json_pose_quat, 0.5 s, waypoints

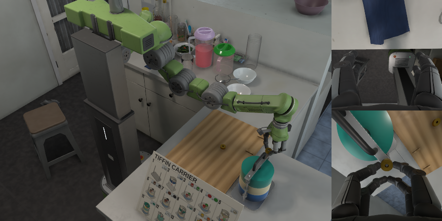R 143 -792 205, -1 0 -100, 61 79 0, 22, tips 18 -18 146, 18 19 147, -18 7 143, -18 -5 143. L 459 263 151, 0 0 -100, 0 -100 0, 126, tips 18 74 147, 18 -74 147, -18 -74 147, -18 74 147. Base. Camera -818 -1087 1253, 54 52 -66, 66 -75 -5
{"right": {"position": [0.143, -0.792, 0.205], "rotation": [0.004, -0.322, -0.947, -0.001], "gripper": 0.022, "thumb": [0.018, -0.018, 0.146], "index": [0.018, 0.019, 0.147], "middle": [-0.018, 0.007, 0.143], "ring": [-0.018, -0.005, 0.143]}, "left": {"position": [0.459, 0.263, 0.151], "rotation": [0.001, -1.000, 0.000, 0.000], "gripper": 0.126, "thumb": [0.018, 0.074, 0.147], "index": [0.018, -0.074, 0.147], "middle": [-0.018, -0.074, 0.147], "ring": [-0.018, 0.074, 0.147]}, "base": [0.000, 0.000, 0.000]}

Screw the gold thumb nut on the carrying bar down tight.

{"right": {"position": [0.136, -0.797, 0.205], "rotation": [0.002, -0.525, -0.851, -0.001], "gripper": 0.007, "thumb": [0.018, -0.008, 0.142], "index": [0.018, 0.002, 0.140], "middle": [-0.018, 0.002, 0.140], "ring": [-0.018, -0.001, 0.141]}}
